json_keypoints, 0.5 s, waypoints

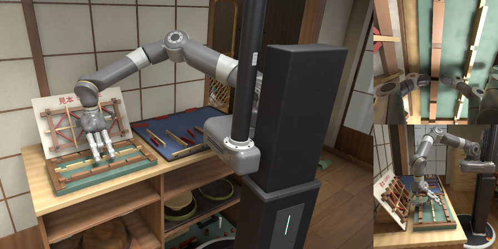R 443 538 844, -2 -2 -100, -98 -21 3, 21, tips 0 -24 158, 30 124 157, 0 20 161, -30 126 156. Base. Camera -650 575 1432, 84 -36 -41, -38 -93 3
{"arm": {"points": [445.8, 539.7, 963.8, 462.7, 542.0, 843.3, 423.0, 533.5, 844.4], "thumb": [0.0, -23.7, 158.4], "index": [30.3, 124.5, 157.2], "middle": [0.0, 20.1, 160.6], "ring": [-30.3, 126.0, 155.7]}, "base": [0.0, 0.0, 0.000]}

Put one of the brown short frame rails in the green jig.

{"arm": {"points": [446.4, 535.4, 983.2, 463.6, 537.6, 862.7, 423.1, 529.4, 863.9], "thumb": [0.0, -23.1, 157.5], "index": [30.3, 125.3, 156.4], "middle": [0.0, 21.2, 159.7], "ring": [-30.3, 125.0, 156.7]}, "base": [0.1, 0.0, 0.000]}
